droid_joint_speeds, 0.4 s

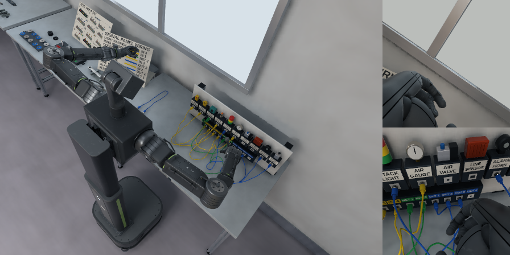R joints 17 93 -36 110 90 -37 62, 454 -380 206, 2 62 -78, 83 -45 -33, 14, tips 14 21 91, 14 58 91, 5 37 62, -8 33 56, -18 33 50. L joints 39 105 -55 113 56 8 118, 506 399 389, 56 -79 -26, -82 -58 0, 14, tips 14 -21 91, 14 -58 91, 5 -37 62, -8 -33 56, -18 -33 50. Torso joints 801. Base. Camera -328 -618 1390, 51 32 -79, 66 -74 13

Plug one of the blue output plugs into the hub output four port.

[0.02, -0.04, 0.01, 0.25, 0.08, 0.10, -0.55, 0.83, 0.000, 0.000, 0.000, 0.000, 0.000, 0.000, 0.000, 0.000, 0.000, 0.000, 0.000, 0.000, 0.000, 0.000, 0.000, 0.00, 0.00, 0.00, 0.00, 0.00, 0.00, 0.00, 0.82, 0.000, 0.000, 0.000, 0.000, 0.000, 0.000, 0.000, 0.000, 0.000, 0.000, 0.000, 0.000, 0.000, 0.000, 0.000, 0.000, 0.000, 0.000, 0.000]
